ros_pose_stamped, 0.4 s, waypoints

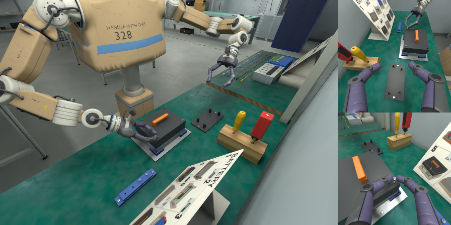R 400 -165 119, 49 72 -50, 82 -57 0, 6, tips 0 -11 146, 0 11 147. L 440 201 243, 13 -76 -64, -98 -18 0, 62, tips 0 40 146, 0 -39 146. Base. Camera 738 -422 578, -55 55 -63, 70 71 2
right_pose: {position: {x: 0.4004, y: -0.1648, z: 0.1190}, orientation: {x: -0.766, y: -0.403, z: -0.443, w: 0.234}}
right_gripper: {position: 0.0056}
right_thumb: {thumb_x: 0.0000, thumb_y: -0.0109, thumb_z: 0.1462}
right_index: {index_x: 0.0000, index_y: 0.0113, index_z: 0.1465}
left_pose: {position: {x: 0.4399, y: 0.2008, z: 0.2428}, orientation: {x: 0.695, y: -0.581, z: 0.324, w: 0.273}}
left_gripper: {position: 0.0624}
left_thumb: {thumb_x: 0.0000, thumb_y: 0.0397, thumb_z: 0.1457}
left_index: {index_x: 0.0000, index_y: -0.0392, index_z: 0.1462}
base: {forward: 0.0000, left: 0.0000, turn_left: 0.000}

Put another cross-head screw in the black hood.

right_pose: {position: {x: 0.4016, y: -0.1644, z: 0.1171}, orientation: {x: -0.766, y: -0.403, z: -0.443, w: 0.235}}
right_gripper: {position: 0.0000}
right_thumb: {thumb_x: 0.0000, thumb_y: -0.0089, thumb_z: 0.1451}
right_index: {index_x: 0.0000, index_y: 0.0087, index_z: 0.1456}
left_gripper: {position: 0.0625}
left_thumb: {thumb_x: 0.0000, thumb_y: 0.0400, thumb_z: 0.1456}
left_index: {index_x: 0.0000, index_y: -0.0395, index_z: 0.1463}
base: {forward: 0.0000, left: 0.0001, turn_left: 0.001}
